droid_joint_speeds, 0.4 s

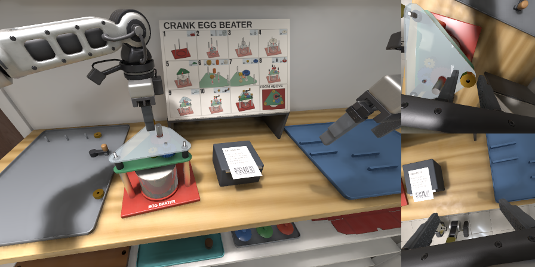R joints 109 78 -80 126 -82 95 38, 376 -300 227, 34 6 -94, 18 -98 0, 110. L joints 103 27 -92 80 -79 96 157, 505 123 176, 0 0 -100, 97 25 0, 35. Torso joints 383. Base. Camera 127 -2 420, 80 -2 -60, -2 -100 0

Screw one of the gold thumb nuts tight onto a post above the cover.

[0.00, 0.00, 0.00, 0.00, 0.00, 0.00, 0.00, 0.00, 0.00, 0.00, 0.00, 0.00, 0.00, 0.00, 0.01, 1.00, 0.000, 0.000, 0.000, 0.000]
